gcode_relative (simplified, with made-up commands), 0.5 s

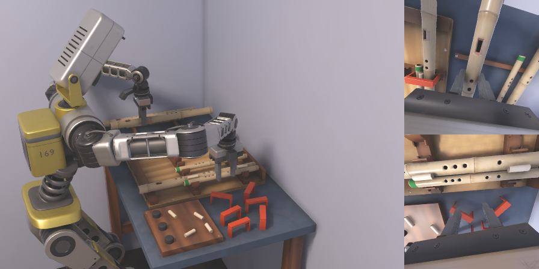R 501 -222 97, 1 0 -100, 100 5 1, 49. L 387 297 117, 0 1 -100, 10 99 1, 29. Base. Camera -226 -1457 988, 41 79 -45, 89 -46 0

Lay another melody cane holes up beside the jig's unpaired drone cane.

T1 G91 G1 X-73.4 Y-42.3 Z-0.3 A0.0 B-0.2 C5.9 S49.0
T2 G91 G1 X-9.7 Y-117.6 Z0.4 A0.0 B0.0 C0.0 S19.1
